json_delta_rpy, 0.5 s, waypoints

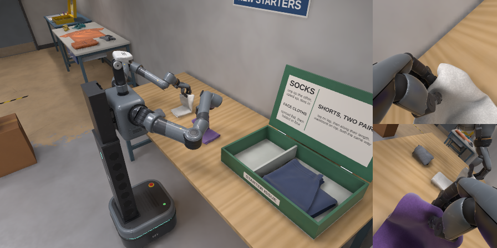R 490 -147 124, -2 11 -99, -9 99 11, 2, tips 18 45 120, 25 62 125, 6 63 126, -13 54 121. L 578 180 123, 10 1 -99, -99 4 -10, 1, tips 19 -44 120, 25 -62 125, 6 -62 125, -13 -54 121. Base. Camera -310 -1376 1076, 40 72 -56, 85 -52 -6

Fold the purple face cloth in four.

{"right": {"position": {"x": 1.0, "y": -4.8, "z": -0.3}, "rotation": {"roll": 0.7, "pitch": 0.3, "yaw": 0.0}, "grip": 0.00, "thumb": {"thumb_x": 4.0, "thumb_y": 26.9, "thumb_z": -15.2}, "index": {"index_x": -2.0, "index_y": -25.5, "index_z": -11.3}, "middle": {"middle_x": 0.0, "middle_y": -16.0, "middle_z": -7.3}, "ring": {"ring_x": -0.1, "ring_y": 0.2, "ring_z": 0.0}}, "left": {"position": {"x": -4.9, "y": 0.6, "z": -0.9}, "rotation": {"roll": 0.0, "pitch": -0.6, "yaw": 0.1}, "grip": 0.00, "thumb": {"thumb_x": 3.9, "thumb_y": -28.0, "thumb_z": -16.1}, "index": {"index_x": -2.1, "index_y": 25.8, "index_z": -11.4}, "middle": {"middle_x": 0.0, "middle_y": 14.0, "middle_z": -6.4}, "ring": {"ring_x": -0.1, "ring_y": -0.1, "ring_z": -0.3}}}
